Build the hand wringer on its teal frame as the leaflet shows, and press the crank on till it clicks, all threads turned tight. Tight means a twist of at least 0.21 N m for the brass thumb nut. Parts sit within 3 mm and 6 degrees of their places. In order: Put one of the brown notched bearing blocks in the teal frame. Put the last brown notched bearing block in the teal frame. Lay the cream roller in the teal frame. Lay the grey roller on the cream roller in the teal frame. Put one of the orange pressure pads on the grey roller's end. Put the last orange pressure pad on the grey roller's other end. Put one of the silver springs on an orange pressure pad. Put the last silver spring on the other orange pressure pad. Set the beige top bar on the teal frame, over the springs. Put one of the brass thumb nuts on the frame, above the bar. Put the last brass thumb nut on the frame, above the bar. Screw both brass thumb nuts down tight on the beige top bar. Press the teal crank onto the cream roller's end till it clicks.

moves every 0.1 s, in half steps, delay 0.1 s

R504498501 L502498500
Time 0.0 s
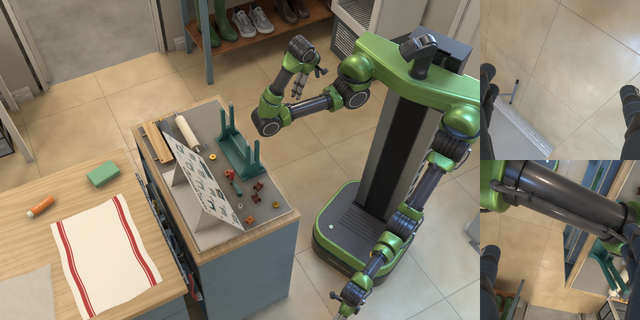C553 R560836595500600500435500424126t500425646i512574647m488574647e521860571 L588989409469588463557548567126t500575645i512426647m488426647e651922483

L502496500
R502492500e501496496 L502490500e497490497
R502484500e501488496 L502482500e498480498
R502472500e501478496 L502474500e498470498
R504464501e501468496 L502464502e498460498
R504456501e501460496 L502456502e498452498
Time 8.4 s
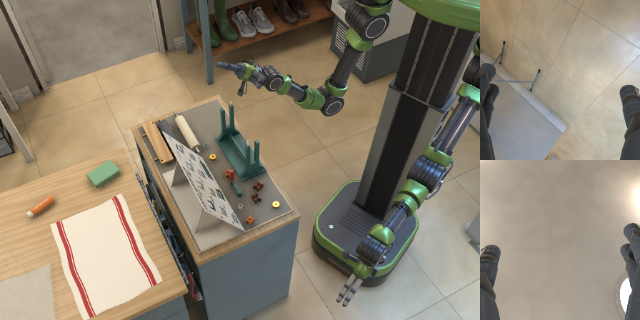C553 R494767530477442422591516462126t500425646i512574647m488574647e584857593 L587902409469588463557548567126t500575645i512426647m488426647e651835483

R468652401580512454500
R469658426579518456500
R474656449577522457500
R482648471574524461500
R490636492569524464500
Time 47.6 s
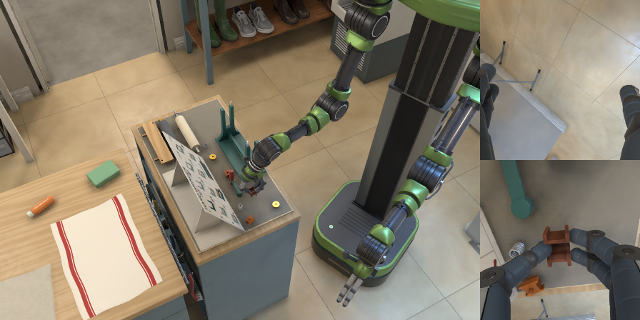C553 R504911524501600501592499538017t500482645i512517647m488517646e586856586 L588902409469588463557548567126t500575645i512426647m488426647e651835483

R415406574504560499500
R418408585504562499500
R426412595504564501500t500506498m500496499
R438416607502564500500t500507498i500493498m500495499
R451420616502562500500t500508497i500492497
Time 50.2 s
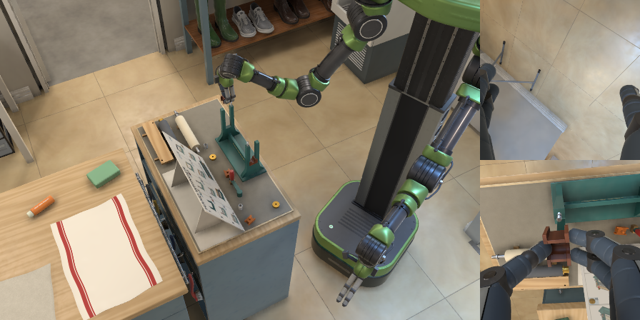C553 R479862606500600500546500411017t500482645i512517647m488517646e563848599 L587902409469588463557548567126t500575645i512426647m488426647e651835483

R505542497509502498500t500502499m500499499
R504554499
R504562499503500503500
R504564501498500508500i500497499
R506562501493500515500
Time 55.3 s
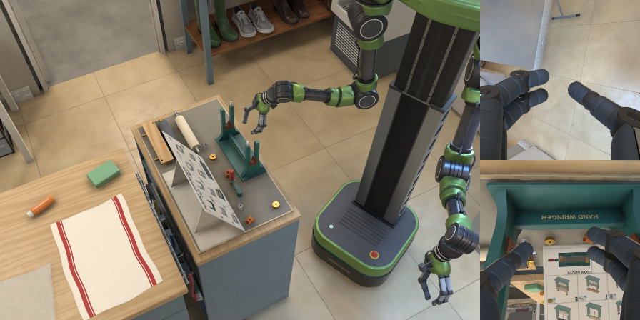C553 R504895595458585469556498417057t500462646i512536647m488537647e623859605 L646882393490572432456558568025t500521644i512478645m488478645e683854500

hold
hold
L502498502
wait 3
B500499499
B501497499
B501496498
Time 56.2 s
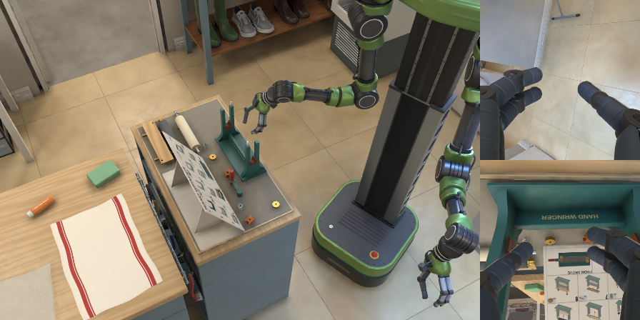C553 R504895595458585469556498417057t500462646i512536647m488537647e623859605 L646882394490572432456558568038t500528646i512473647m488473647e683854500

B501495497
B501494497
B501492497
B502491496
B502491495
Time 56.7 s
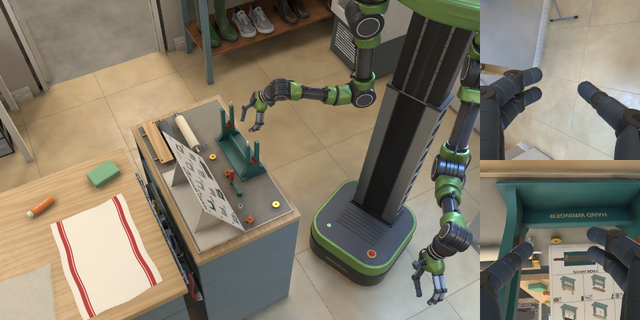C553 R501895598457585470555498417057t500462646i512536647m488537647e620859607 L641882395489572432457558569038t500528646i512473647m488473647e680854501

B502491495
B502490495
B502489495
B502489495
B502490495
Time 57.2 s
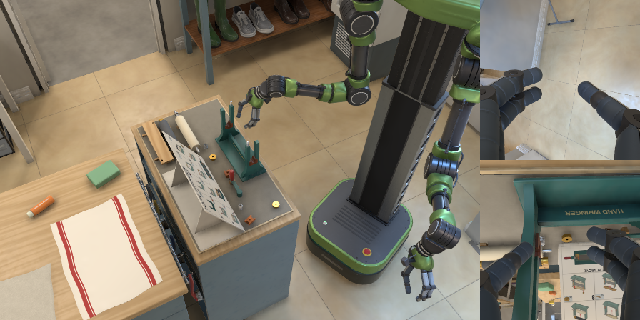C553 R497895604457585471553498415057t500462646i512536647m488537647e616859611 L633882399488572432458558569038t500528646i512473647m488473647e673854503

B502490495
B502491495
B502491495
B501492496
B501493496
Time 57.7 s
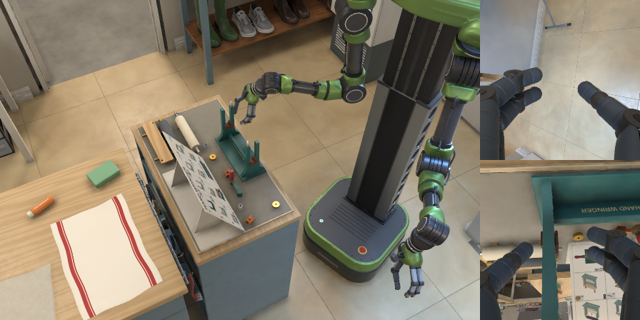C553 R493895610456585471552498414057t500462646i512536647m488537647e612859614 L625882402487572432459558570038t500528646i512473647m488473647e667854506

B501494497
B501495497
B501496498
hold
hold
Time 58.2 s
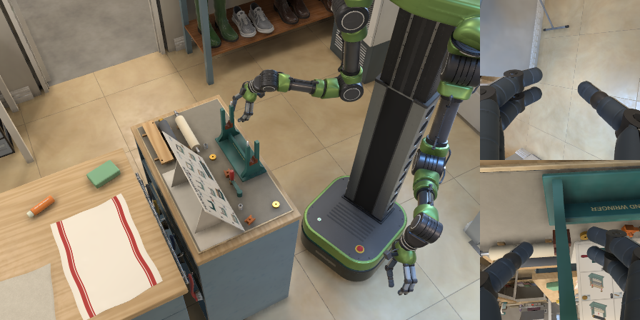C553 R490895613456585472551498414057t500462646i512536647m488537647e610859616 L621882404486572432460558571038t500528646i512473647m488473647e664854507

hold
hold
B500499500
L502498502
B500498499
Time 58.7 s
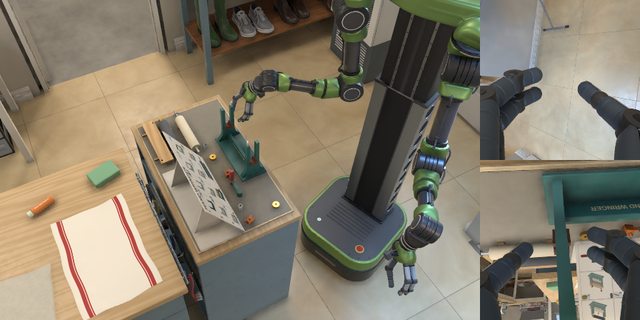C553 R491895613456585472551498414057t500462646i512536647m488537647e610859616 L621882404486572432460558571038t500528646i512473647m488473647e664854508

B501498498
B501497498
B500497499
B500497499
B501497499
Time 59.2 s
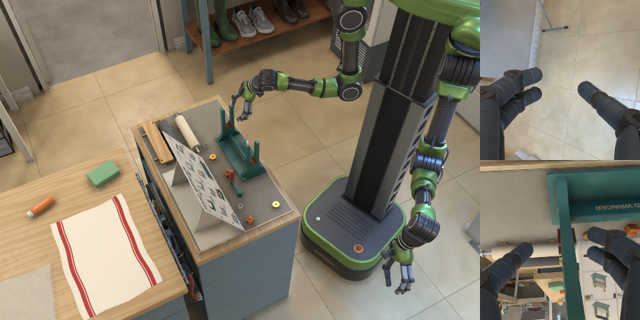C553 R489895614456585472551498414057t500462646i512536647m488537647e609859617 L619882405486572432460558571038t500528646i512473647m488473647e662854508

B501496498
B501496498
B501496498
B501496498
B501495498
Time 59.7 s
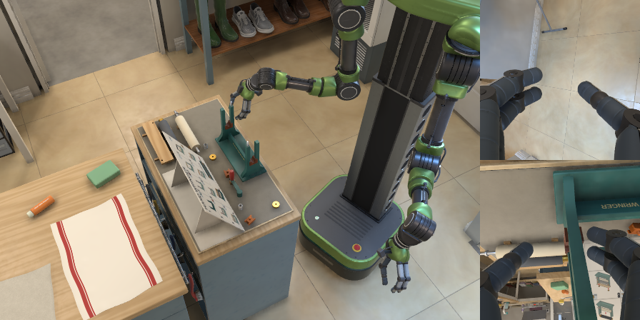C553 R488895617456585472550498413057t500462646i512536647m488537647e607859618 L615882406485572433461558571038t500528646i512473647m488473647e660854509

B501495497
B501495497
B501495497
B501495498
B501495498
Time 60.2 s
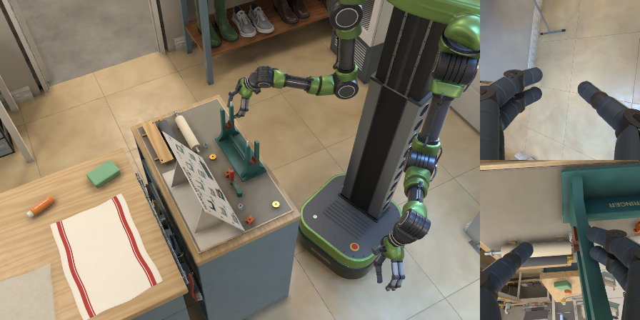C553 R486895620455585473549498413060t500462646i512536647m488541647e605859620 L611882408484572433461558571038t500528646i512473647m488473647e657854510

Rm500494499 B501495497
Rm500491499 B501495497
Rm500488499 B501494497
Rm500485499 B501494497
Rm500482499 B501494497
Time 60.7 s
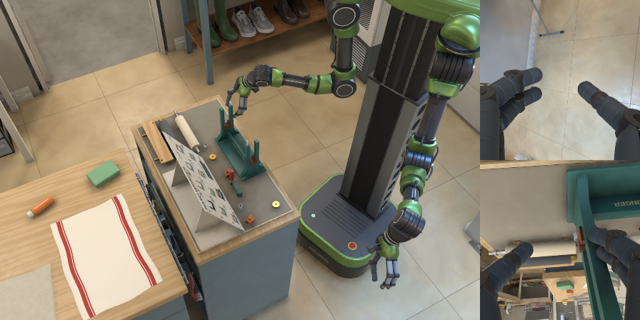C553 R484895622455585473549498413063t500462646i512536647m488548647e603859622 L607882409484572433462558572038t500528646i512473647m488473647e654854512

Rm500478498 B501495497
Rm500475498 B501495497
Rm500470497 B501495497
Rm500466496 B501495497
Rm500461495 B501495497
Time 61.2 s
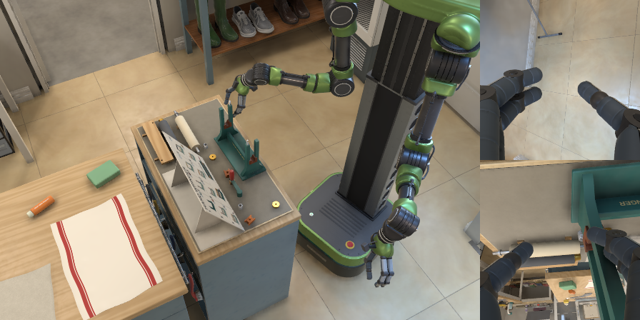C553 R483895624455585473549498413067t500462646i512536647m488556647e601859624 L603882411483572433463558572038t500528646i512473647m488473647e650854513

Rm500456494 B501495497
Rm500452492 B500495497
Rm500448490 B500495498
Rm500446489 B501495498
Rm500444489 B501496498
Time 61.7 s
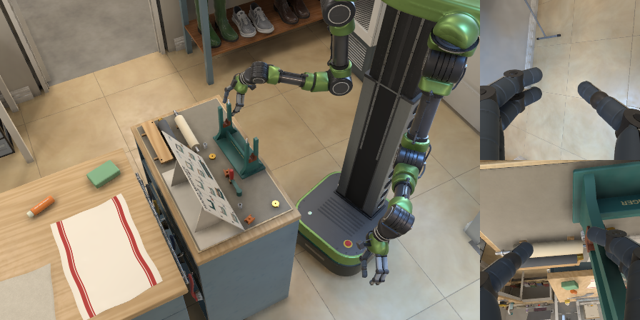C553 R481895627456585473548498412067t500462646i512536647m488557646e600859626 L600882413482572433463558573038t500528646i512473647m488473647e648854515

Rm500442488 B501496497
Rm500442487 B501497498
B501497498
B500497499
B500497499
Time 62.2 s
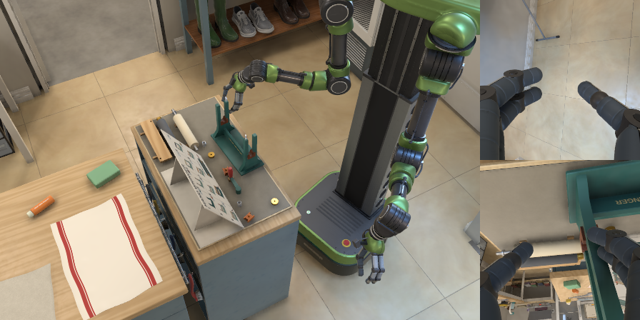C553 R479895629455585473548497412063t500462646i512536647m488548647e598859627 L597882414482572433464558573038t500528646i512473647m488473647e645854516

hold
B500499499
hold
B500499499
hold
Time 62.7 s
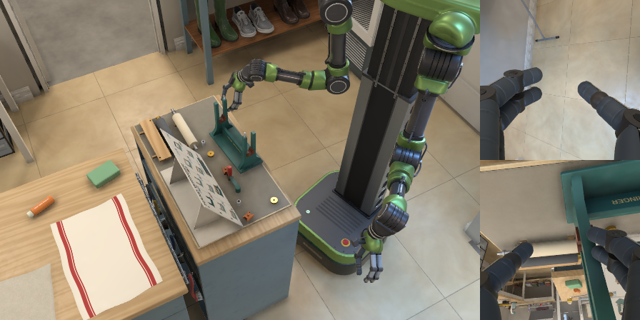C553 R479895630455585473547497412060t500462646i512536647m488542647e597859628 L596882415482572433464558573038t500528646i512473647m488473647e644854517

B501499499
B502494497
B503484492
B505472486
B507462481
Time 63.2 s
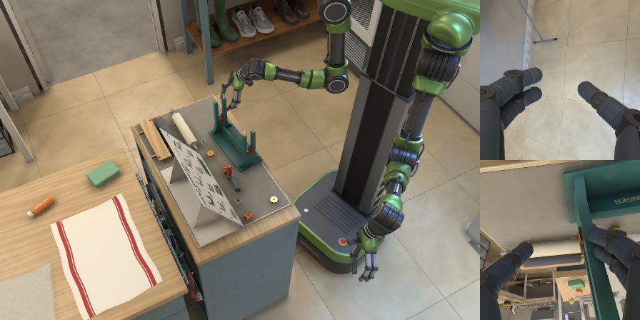C553 R477895634455585474546498411062t500462646i512536647m488547648e595859630 L590883417480573434465558574038t500528646i512473647m488473647e641854518

B508453477
B509445473
B510439469
B511436467
B511435467
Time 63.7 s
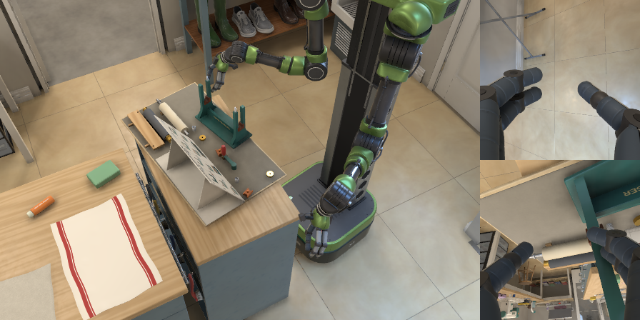C553 R457895669452585479537498407054t500462646i512536647m488531646e577859650 L549882442474572436473558577038t500528646i512473647m488473647e613854535

Rm500509503 B511436469
Rm500530510 B511438470
Rm500531510 B510443472
Rm500519504 B509450475
B508458479
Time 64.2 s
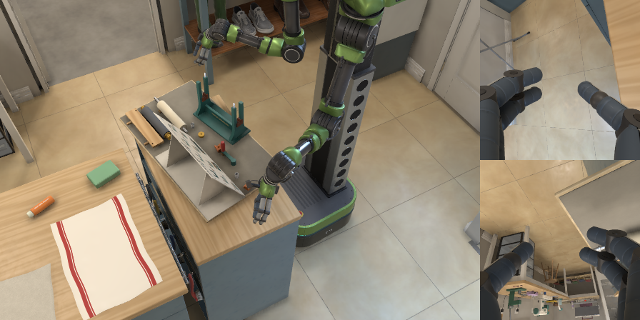C553 R439895712450585485524498403055t500462646i512536647m488531646e556859679 L505882475467572439482559579038t500528646i512473647m488473647e578854559

B506467483
B504477488
B502488494
hold
hold
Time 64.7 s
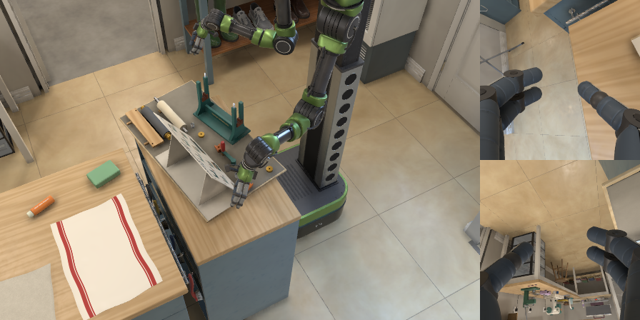C553 R434895730449585488520498402057t500462646i512536647m488536647e548859693 L488882489465572440485559580038t500528646i512473647m488473647e563854572

hold
hold
hold
hold
hold
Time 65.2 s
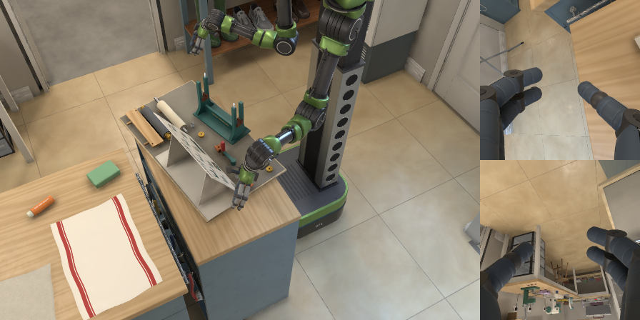C553 R435895729449585488520498402057t500462646i512536647m488536647e548859693 L489882488464572441485558580038t500528646i512473647m488473647e563854572

hold
hold
hold
hold
hold
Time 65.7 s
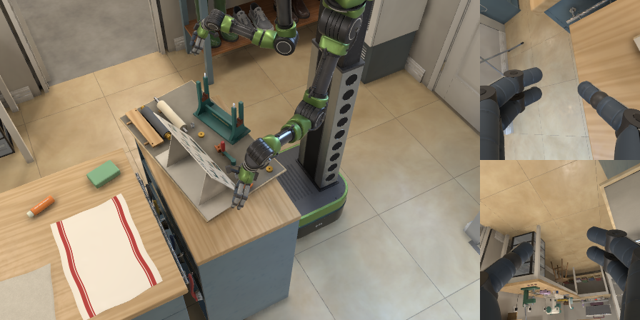C553 R435895729449585488520498402057t500462646i512536647m488536647e548859693 L489882488464572441485558580038t500528646i512473647m488473647e563854572

R500500498500498500500
R500502473504488499500
R498506440509474498500
R498510403515458499500
R496514374519446498500
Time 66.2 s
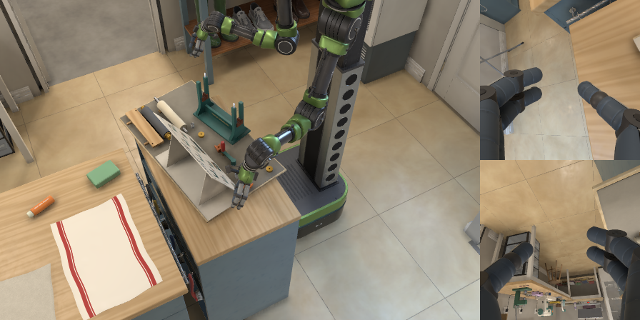C553 R434896723451586486528501404057t500462646i512536647m488536647e549859693 L489882488464572441485558580038t500528646i512473647m488473647e563854572

R496516356521438498500
R496518348521434496500
R494516345523434499500
R494518345523432499500
R494516345523434499500
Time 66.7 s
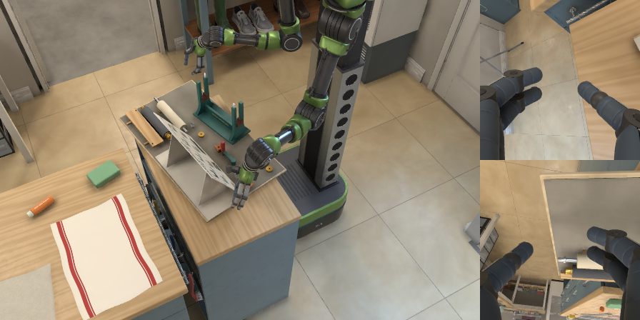C553 R433899693460590481566514426057t500462646i512536647m488536647e553859698 L489882488464572441485558580038t500528646i512473647m488473647e563854572

R497518344521434498500
R497516342523434499500
R497518342523434499500
R497518342523434499500
R497518342523434499500
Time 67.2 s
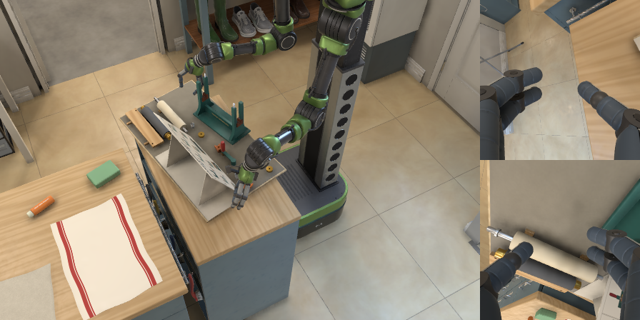C553 R432903661470594481592522467057t500462646i512536647m488536647e545860702 L489882488464572441485558580038t500528646i512473647m488473647e563854572

R499520342523434499500
R505528335525436499500m500510500
R508534330526438502500m500513500
R510538330526440504500m500516501
R512534349525448505500m500516500
